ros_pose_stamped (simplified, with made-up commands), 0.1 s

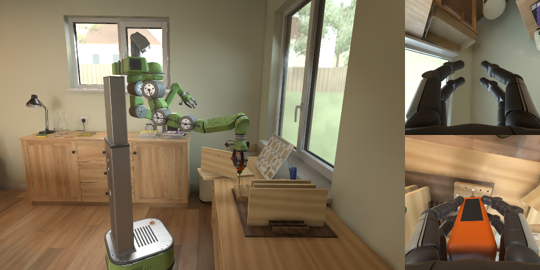R 449 -582 926, 0 -1 -100, 34 94 -1, 30, tips 18 -22 145, 18 23 146, -18 26 146, -18 -24 145. L 629 343 1188, 75 16 -64, -20 98 0, 30, tips 19 23 147, 18 -23 146, -18 -23 146, -18 23 146. Base. Camera -367 -1579 1362, 49 85 -20, 87 -49 1
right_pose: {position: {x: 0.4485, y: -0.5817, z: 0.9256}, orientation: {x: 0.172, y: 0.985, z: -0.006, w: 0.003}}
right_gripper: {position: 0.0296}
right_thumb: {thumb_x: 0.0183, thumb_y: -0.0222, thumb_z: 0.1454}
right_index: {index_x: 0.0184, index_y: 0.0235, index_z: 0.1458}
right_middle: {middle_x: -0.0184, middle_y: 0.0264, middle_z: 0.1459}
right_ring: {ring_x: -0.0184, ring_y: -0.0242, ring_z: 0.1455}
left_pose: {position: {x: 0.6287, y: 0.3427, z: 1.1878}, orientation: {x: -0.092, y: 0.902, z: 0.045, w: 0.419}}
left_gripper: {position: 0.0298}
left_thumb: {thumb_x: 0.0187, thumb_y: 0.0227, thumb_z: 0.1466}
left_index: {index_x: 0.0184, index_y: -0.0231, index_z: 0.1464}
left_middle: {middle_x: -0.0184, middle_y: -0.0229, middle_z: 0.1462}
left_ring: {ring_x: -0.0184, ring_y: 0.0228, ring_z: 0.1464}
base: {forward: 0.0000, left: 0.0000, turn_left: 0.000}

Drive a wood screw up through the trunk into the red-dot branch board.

right_pose: {position: {x: 0.4476, y: -0.5794, z: 0.9246}, orientation: {x: 0.172, y: 0.985, z: -0.006, w: 0.003}}
right_gripper: {position: 0.0145}
right_thumb: {thumb_x: 0.0174, thumb_y: 0.0110, thumb_z: 0.1292}
right_index: {index_x: 0.0194, index_y: -0.0255, index_z: 0.1148}
right_middle: {middle_x: -0.0174, middle_y: -0.0256, middle_z: 0.1119}
right_ring: {ring_x: -0.0174, ring_y: 0.0267, ring_z: 0.1111}
left_pose: {position: {x: 0.6287, y: 0.3427, z: 1.1878}, orientation: {x: -0.092, y: 0.902, z: 0.044, w: 0.419}}
left_gripper: {position: 0.0300}
left_thumb: {thumb_x: 0.0187, thumb_y: 0.0222, thumb_z: 0.1464}
left_index: {index_x: 0.0184, index_y: -0.0235, index_z: 0.1471}
left_middle: {middle_x: -0.0184, middle_y: -0.0228, middle_z: 0.1463}
left_ring: {ring_x: -0.0184, ring_y: 0.0228, ring_z: 0.1461}
